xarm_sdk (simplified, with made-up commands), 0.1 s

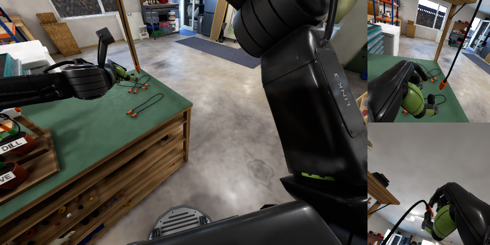R 661 -1 733, 100 0 0, 0 0 100, 2, tips 18 34 106, 18 57 108, 7 45 62, -10 43 56, -22 42 51. L 583 87 268, 59 -56 -58, -76 -62 -17, 20, tips 17 -22 107, 17 -72 107, 6 -43 74, -10 -40 66, -21 -39 59. Base. Camera 101 -15 491, 65 -14 -74, -21 -98 0
right.set_servo_cartesian([661.1, -0.6, 733.1, 90.1, 0.1, 89.8])
right.set_gripper_position(15)
right.move_thumb(17.5, 34.2, 106.0)
right.move_index(18.4, 57.1, 107.6)
right.move_middle(6.8, 44.7, 62.3)
right.move_ring(-10.1, 43.0, 56.0)
right.move_little(-22.1, 41.6, 50.7)
left.set_servo_cartesian([582.6, 87.1, 267.5, -163.6, -52.9, -64.1])
left.set_gripper_position(178)
left.move_thumb(17.2, -22.3, 106.6)
left.move_index(16.8, -71.6, 107.4)
left.move_middle(6.2, -43.2, 73.9)
left.move_ring(-10.0, -40.1, 66.2)
left.move_little(-21.2, -39.3, 59.1)
base.move(0.0, 0.0, 0.0)

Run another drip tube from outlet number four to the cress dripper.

right.set_servo_cartesian([660.9, -0.4, 733.3, 90.1, 0.1, 89.8])
right.set_gripper_position(0)
right.move_thumb(18.1, 41.1, 103.0)
right.move_index(19.4, 49.6, 103.5)
right.move_middle(6.8, 44.8, 62.3)
right.move_ring(-10.2, 43.2, 55.9)
right.move_little(-21.8, 41.6, 50.6)
left.set_servo_cartesian([587.5, 82.9, 269.5, -160.5, -54.0, -66.8])
left.set_gripper_position(181)
left.move_thumb(17.3, -22.1, 106.5)
left.move_index(17.0, -71.9, 107.5)
left.move_middle(6.2, -43.7, 73.7)
left.move_ring(-10.0, -40.2, 65.4)
left.move_little(-20.9, -39.3, 59.2)
base.move(0.0, 0.2, 0.0)
